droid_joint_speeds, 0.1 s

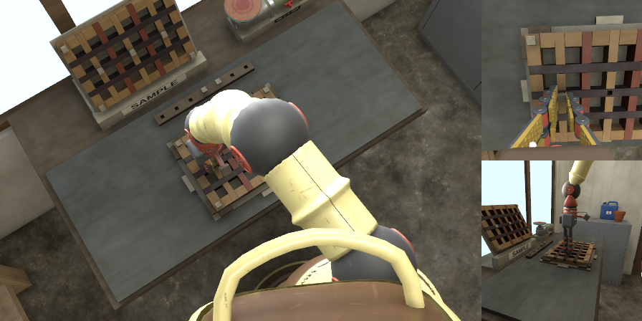R joints -30 26 45 87 0 22 5, 482 263 78, -1 0 -100, 41 -91 0, 13. Torso joints 410. Camera 73 235 1479, 28 -3 -96, -15 -99 -1

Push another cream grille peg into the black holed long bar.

[0.00, 0.06, 0.01, -0.04, 0.00, -0.03, 0.00, 1.00, 0.000]
